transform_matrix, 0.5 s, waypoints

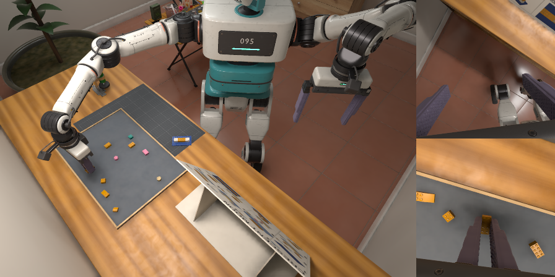R 532 -556 838, 0 0 -100, -54 -84 0, 15. L 462 214 1098, 0 0 -100, 0 -100 0, 128. Base. Camera 986 -77 1665, -60 -4 -80, -7 100 0
right matrix: 0.843 -0.539 -0.002 0.532 -0.539 -0.842 -0.004 -0.556 0.000 0.005 -1.000 0.838; gripper: 0.015
left matrix: 1.000 0.000 0.000 0.462 0.000 -1.000 0.000 0.214 0.000 0.000 -1.000 1.098; gripper: 0.128
base: 0.000 0.000 0.000

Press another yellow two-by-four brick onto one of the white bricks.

right matrix: 0.509 -0.861 0.005 0.439 -0.861 -0.509 0.000 -0.380 0.002 -0.004 -1.000 0.853; gripper: 0.000
left matrix: 1.000 0.000 0.000 0.462 0.000 -1.000 0.000 0.214 0.000 0.000 -1.000 1.099
